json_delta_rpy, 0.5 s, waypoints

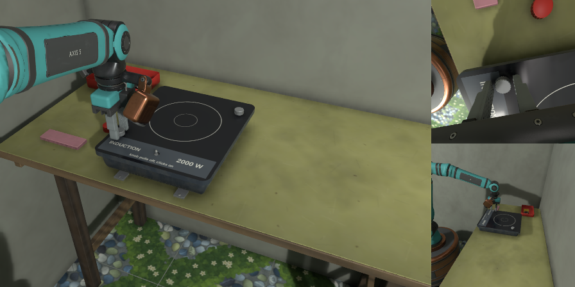R 589 368 77, 0 0 -100, 91 42 0, 32. Base. Camera 175 -365 639, 57 56 -59, 71 -70 1

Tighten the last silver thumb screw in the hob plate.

{"arm": {"position": {"x": 0.0, "y": -0.4, "z": -0.1}, "rotation": {"roll": 0.1, "pitch": -0.2, "yaw": 67.9}}, "base": {"forward": 0.0, "left": -0.1, "turn_left": 0.0}}
